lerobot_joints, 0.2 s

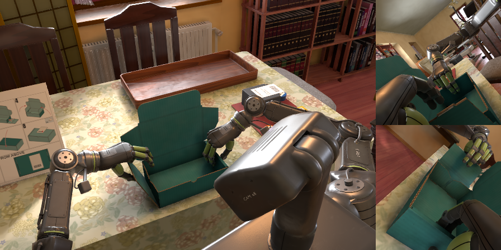R joints 68 59 -65 92 117 -65 -57, 488 -212 792, 8 19 -98, 17 96 20, 9, tips 16 36 121, 23 59 123, 6 60 123, -10 44 56, -22 42 51. L joints 66 28 -48 69 124 -76 -65, 522 39 865, -8 -57 -82, 10 81 -58, 50, tips 14 -14 125, 24 -79 126, 6 -79 126, -10 -40 67, -21 -39 60. Torso joints 229. Base. Camera -176 300 1544, 69 -43 -58, -55 -83 -5
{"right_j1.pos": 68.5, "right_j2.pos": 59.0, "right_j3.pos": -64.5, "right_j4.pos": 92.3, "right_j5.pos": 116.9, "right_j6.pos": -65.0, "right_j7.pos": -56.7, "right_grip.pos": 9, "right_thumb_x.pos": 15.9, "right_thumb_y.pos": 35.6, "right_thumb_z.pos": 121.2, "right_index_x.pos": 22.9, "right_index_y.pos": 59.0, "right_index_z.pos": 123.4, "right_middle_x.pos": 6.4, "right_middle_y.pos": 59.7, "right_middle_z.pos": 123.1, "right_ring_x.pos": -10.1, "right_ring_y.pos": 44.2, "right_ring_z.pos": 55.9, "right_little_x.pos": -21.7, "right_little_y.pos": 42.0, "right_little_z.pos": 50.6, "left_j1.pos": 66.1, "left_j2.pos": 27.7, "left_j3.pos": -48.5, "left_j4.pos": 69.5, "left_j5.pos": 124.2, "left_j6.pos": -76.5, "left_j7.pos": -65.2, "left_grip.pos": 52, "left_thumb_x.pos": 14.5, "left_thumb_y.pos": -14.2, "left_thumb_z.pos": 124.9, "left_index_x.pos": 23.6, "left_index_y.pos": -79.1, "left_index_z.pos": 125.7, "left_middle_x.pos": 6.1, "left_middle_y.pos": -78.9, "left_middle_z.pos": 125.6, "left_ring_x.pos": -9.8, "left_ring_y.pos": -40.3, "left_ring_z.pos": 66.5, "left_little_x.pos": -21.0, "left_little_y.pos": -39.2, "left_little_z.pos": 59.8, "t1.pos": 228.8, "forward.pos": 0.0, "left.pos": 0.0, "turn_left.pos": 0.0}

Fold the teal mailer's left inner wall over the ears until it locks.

{"right_j1.pos": 67.6, "right_j2.pos": 58.1, "right_j3.pos": -65.5, "right_j4.pos": 90.8, "right_j5.pos": 117.0, "right_j6.pos": -65.6, "right_j7.pos": -56.9, "right_grip.pos": 0, "right_thumb_x.pos": 16.8, "right_thumb_y.pos": 40.8, "right_thumb_z.pos": 119.5, "right_index_x.pos": 22.8, "right_index_y.pos": 58.8, "right_index_z.pos": 123.4, "right_middle_x.pos": 6.4, "right_middle_y.pos": 59.3, "right_middle_z.pos": 123.1, "right_ring_x.pos": -10.2, "right_ring_y.pos": 44.3, "right_ring_z.pos": 57.2, "right_little_x.pos": -21.3, "right_little_y.pos": 42.0, "right_little_z.pos": 50.7, "left_j1.pos": 65.4, "left_j2.pos": 26.2, "left_j3.pos": -49.0, "left_j4.pos": 70.6, "left_j5.pos": 122.9, "left_j6.pos": -74.2, "left_j7.pos": -64.3, "left_grip.pos": 51, "left_thumb_x.pos": 14.6, "left_thumb_y.pos": -14.6, "left_thumb_z.pos": 124.8, "left_index_x.pos": 23.5, "left_index_y.pos": -78.8, "left_index_z.pos": 125.6, "left_middle_x.pos": 6.2, "left_middle_y.pos": -78.8, "left_middle_z.pos": 125.6, "left_ring_x.pos": -9.8, "left_ring_y.pos": -40.4, "left_ring_z.pos": 66.7, "left_little_x.pos": -20.8, "left_little_y.pos": -39.4, "left_little_z.pos": 60.3, "t1.pos": 228.3, "forward.pos": 0.0, "left.pos": 0.0, "turn_left.pos": 0.0}
